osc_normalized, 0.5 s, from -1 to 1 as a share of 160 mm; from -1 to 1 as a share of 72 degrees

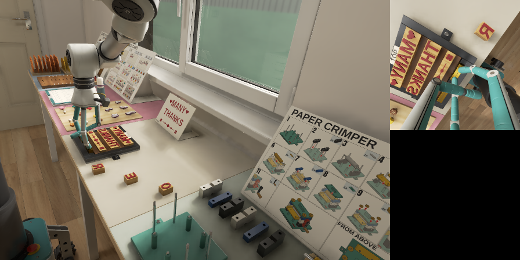R 325 -65 42, 0 0 -100, -100 0 0, 44, tips 0 53 154, 14 8 199, -14 8 199. Base. Camera 139 -860 495, 56 70 -44, 80 -59 9

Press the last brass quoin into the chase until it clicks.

[0.001, 0.001, -0.035, 0.000, 0.000, 0.000, 0.52, 0.000, 0.000, 0.000, -0.027, 0.003, 0.015, 0.003, 0.003, 0.020, 0.000, 0.000, 0.000]
